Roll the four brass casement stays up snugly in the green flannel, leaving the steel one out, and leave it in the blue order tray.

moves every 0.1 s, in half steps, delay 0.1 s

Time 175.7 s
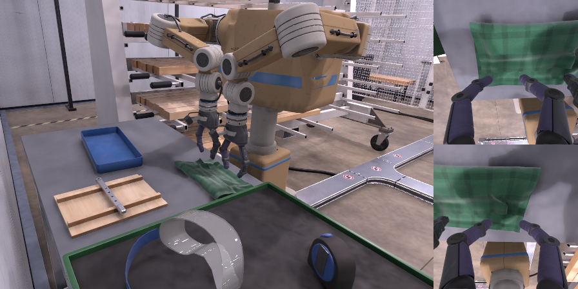C522 R496599484501600501443500582049t500466646i500532647e457506511 L517599453501600501444500583049t500533646i500468647e544500417

R502490504
hold
L502498501
hold
hold
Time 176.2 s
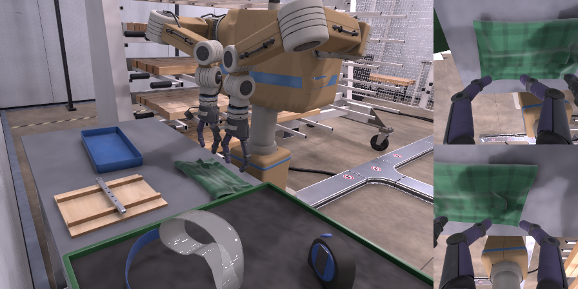C522 R497596484503600502443500582050t500467646i500533647e457504511 L518596453502600502444500583050t500534646i500467647e545498417

R502498501
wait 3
R492504494498500503500t500502500i500496499 L489502498498500503500t500497499i500504499
R481508485495500507500t500507499i500489498 L477508491497500505500t500493499i500511498
R476510481494500508500t500502500i500496499 L472510488495500507500t500497500i500506499
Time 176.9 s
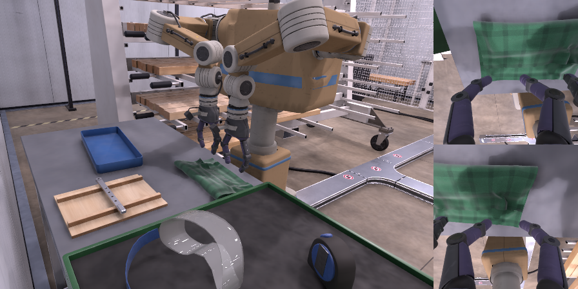C522 R496596483502600501443500582049t500467646i500532647e457504511 L517596453501600501443500583049t500533646i500468647e544498417

R475510480494500508500t500509498i500487497 L471510485494500508500t500490498i500515496
R476510481494502508500t500503501i500500501 L473510486494500508500t500499500i500501500
R476510481494500508500t500505499i500494499 L474510489494500508500t500492499i500510498
R478514482494500508500t500502501i500501502 L474514489494500508500t500499502i500497503
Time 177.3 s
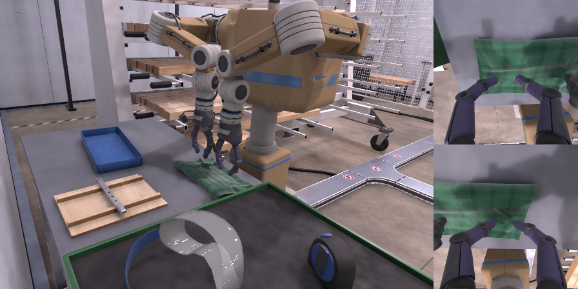C522 R491599478496600498444500583030t500475645i500522645e458505510 L510599449497600498443500582028t500525645i500480644e543500418

R480516484495500507500t500505499i500492499 L474516489494500508500t500496500i500505500
R485520490497500505500t500500501i500502501 L483518493t500502501i500497502
R493520495t500499501 L494520498498500503500t500501500i500497501
R499512502i500504501 L500512500
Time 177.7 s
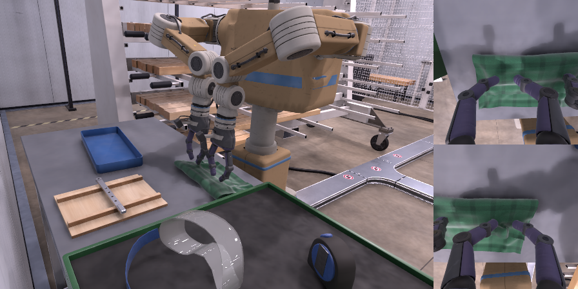C522 R486603475491600495444499583024t500478645i500519646e459507509 L505603446492600495444500583024t500522645i500481646e541503419

R501502503 L502502501
hold
hold
R496496499 L496496499
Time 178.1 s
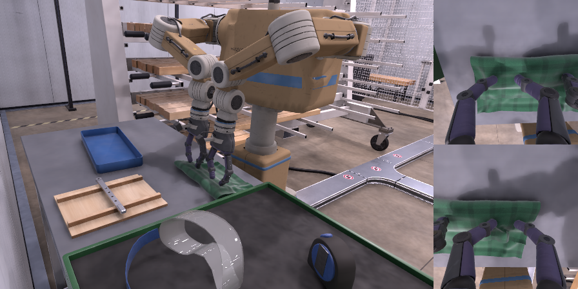C522 R486605474491599495444500583030t500476646i500523647e459508509 L505605446491599494444500583029t500523646i500477647e541504419

R489494495 L489494495
R487496494 L486496493
R487500494 L487500494
L495500497
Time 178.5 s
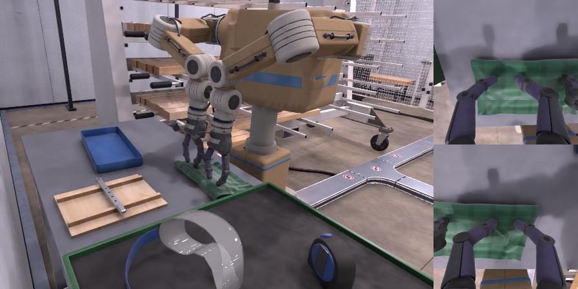C522 R483605473491599495444500583030t500476646i500523647e459508510 L502605445491599494444500583029t500523646i500477647e541504420

hold
hold
R495498497 L497498498i500499500
R492498494 L492498494
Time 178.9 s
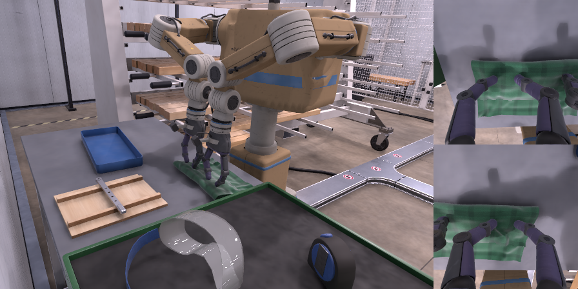C522 R483605472491599494444500583030t500476646i500523647e459508510 L502605444491599494444500583029t500523646i500478646e541504420

R489498495 L489498495
R489498495 L489498495
R489498495 L489498495i500498501
R491498496 L491498496
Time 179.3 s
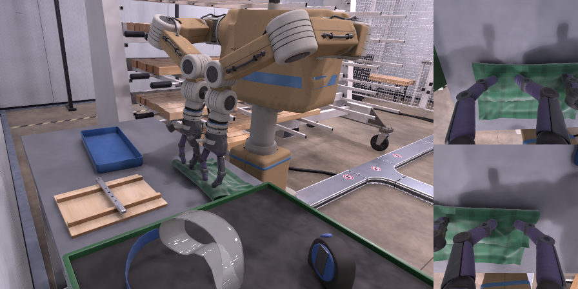C522 R480605470491599494444500583030t500476646i500523647e458508510 L499605442491599494443500582029t500523646i500478646e540504420

R494500498 L494500498
hold
hold
L503500502
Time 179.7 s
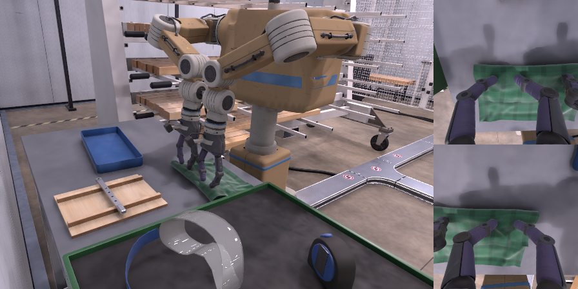C522 R479605470491599494444500583030t500476646i500523647e458507510 L498605442491599494443500582029t500523646i500477646e540504421

R501496503 L503498502
R501484503 L501486503
R505470503t500501500i500499500 L504470505i500499500
R523468516 L523468516501500498500t500497499i500506498
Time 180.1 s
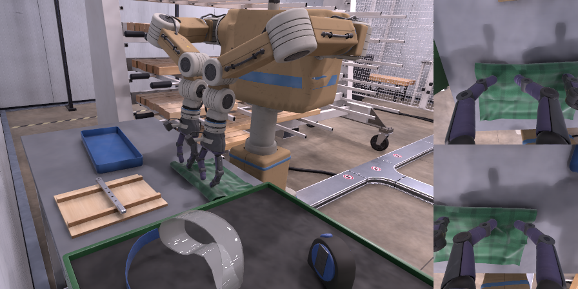C522 R479603470491599494444500583030t500476646i500523647e458507510 L498603442491599494444500583030t500523646i500476647e540504420

R543472530501500498500 L543472530t500493498i500512496
R557482537502500497500t500501500 L555480540502500497500t500499500i500503500
R562488540502500497500t500502500i500499500 L560486544t500496500i500506499
R556490539502500497500t500505498i500494498 L554492537502500497500t500503501i500495502
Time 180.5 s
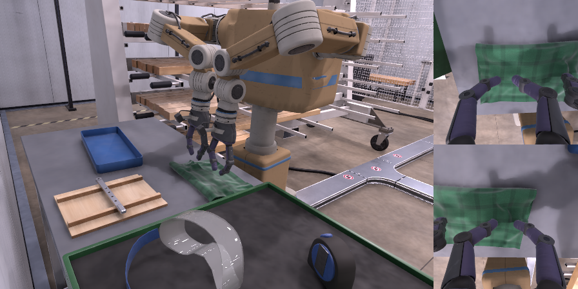C522 R489598476493600495444500583028t500478646i500522646e458504510 L507598448492600495444500583020t500520645i500483645e542500419

R540492530t500501500i500499500 L541494528502500497500t500502501
R523496516t500499500 L524496519
R508498506501500498500
hold
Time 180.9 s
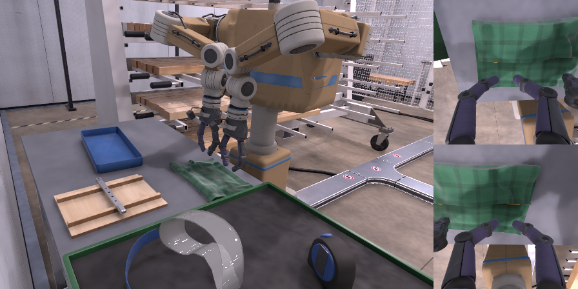C522 R496597481494600496444500583025t500479646i500520646e461504509 L514597453494600496444499583025t500522646i500480646e543499418

hold
R489506498501498498500t500498500i500503500 L492506497501500498500t500502500i500497500
R480516491t500495500i500506500 L482516490501498498500t500505500i500495500
R473520486502496497500i500505500 L477520487501498498500
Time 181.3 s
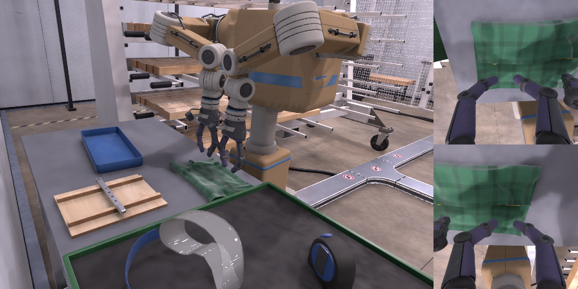C522 R494599480495600496443500582028t500477646i500522646e460504509 L513599453495600497443500582028t500523646i500478646e543500418

R472520488502496497500t500495500i500505500 L479520488502498497500t500505500i500495500
R475524490501496498500 L481524489
R481526492 L484524491501498498500
R489524495500498500500 L492524497
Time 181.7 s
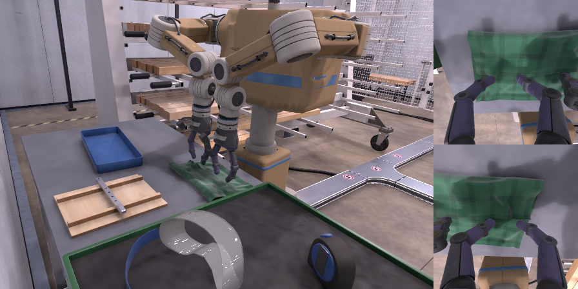C522 R488605477497600498441499581039t500472646i500527646e458509510 L508605449497600498442500581039t500528646i500473646e541505419

R498520499 L499520502
R501510503 L502510501
hold
hold
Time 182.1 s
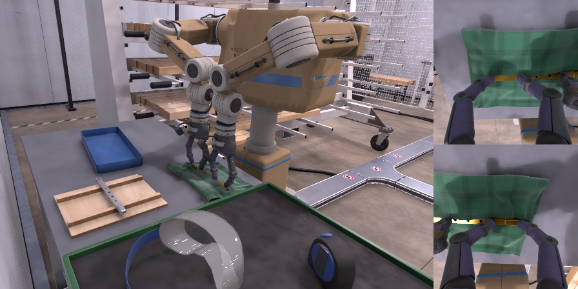C522 R488608476497600498440499580039t500472646i500527646e458510510 L508608449497600499442500581039t500528646i500472646e541507419

R492492494 L492492494500502500500i500499501e495490504
R482486488i500501501 L482484488
R480494486 L479494485499502502500
R485508490 L484508489
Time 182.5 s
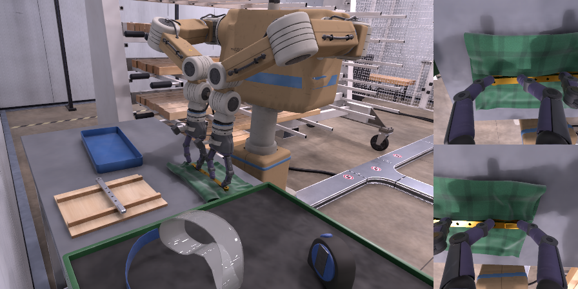C522 R485606474497600498440500580040t500471646i500528647e458509510 L505606447497600499443499582040t500529646i500471647e541505420

R491508496 L492508494
L497502501500500500500
Rt500504501i500494500 Lt500495500i500505500
hold
